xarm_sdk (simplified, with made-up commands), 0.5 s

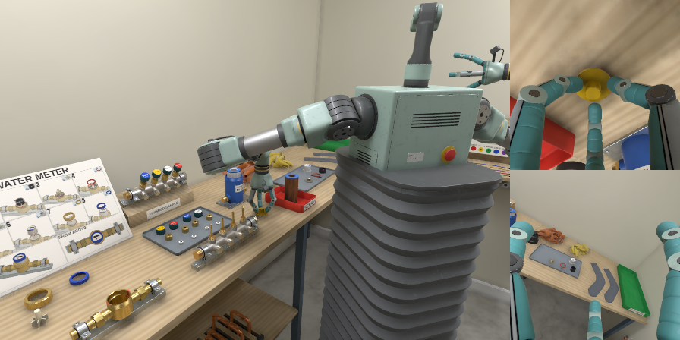R 304 -420 543, 76 65 -7, 65 -76 -1, 142, tips 0 -82 147, 71 41 147, -71 41 147. L 360 340 37, 0 1 -100, -40 92 1, 34, tips 0 25 147, 21 -12 147, -21 -13 147. Base. Camera -705 642 575, 92 -24 -33, -25 -97 0
right.set_servo_cartesian([304.2, -420.0, 543.1, -171.8, -85.9, 32.2])
right.set_gripper_position(850)
right.move_thumb(0.0, -81.8, 146.7)
right.move_index(70.7, 40.8, 146.7)
right.move_middle(-70.7, 40.8, 146.7)
left.set_servo_cartesian([359.8, 339.5, 36.6, 179.7, 0.1, -156.4])
left.set_gripper_position(201)
left.move_thumb(0.0, 24.9, 146.6)
left.move_index(21.3, -12.5, 146.8)
left.move_middle(-21.3, -12.5, 146.7)
base.move(0.0, 0.0, 0.0)

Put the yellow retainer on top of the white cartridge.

right.set_servo_cartesian([304.1, -419.9, 543.2, -172.5, -85.9, 32.9])
left.set_servo_cartesian([359.9, 339.1, 32.5, 179.8, 0.2, -156.5])
left.set_gripper_position(111)
left.move_thumb(0.0, 19.3, 145.7)
left.move_index(14.9, -8.2, 144.9)
left.move_middle(-15.0, -8.4, 144.7)
base.move(0.2, 0.1, 0.0)
